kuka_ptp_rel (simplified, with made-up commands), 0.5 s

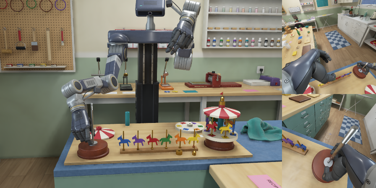R joints 15 63 24 30 9 -73 -22, 688 -318 65, -13 37 -92, 99 0 -14, 30, tips 17 17 107, 16 79 108, 6 43 74, -10 40 66, -22 39 60. L joints -15 89 6 51 9 -96 27, 667 -6 433, 0 -50 -87, -100 0 0, 47, tips 15 -16 125, 24 -78 125, 7 -78 125, -10 -41 66, -21 -39 60. Torso joints 632. Base. Camera 1675 -220 470, -97 10 -21, 10 100 1

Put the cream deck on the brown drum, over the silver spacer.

R: PTP_REL {A1 -1.00, A2 1.48, A3 1.84, A4 2.90, A5 -2.22, A6 -3.78, A7 1.05}
R: GRIP(28.5)
R: SET_index({index_x 0.4, index_y -1.1, index_z -0.3})
L: PTP_REL {A1 -0.01, A2 -0.14, A3 0.00, A4 0.02, A5 0.00, A6 0.09, A7 -0.02}
L: GRIP(47.2)
SET_torso({t1 0.9})
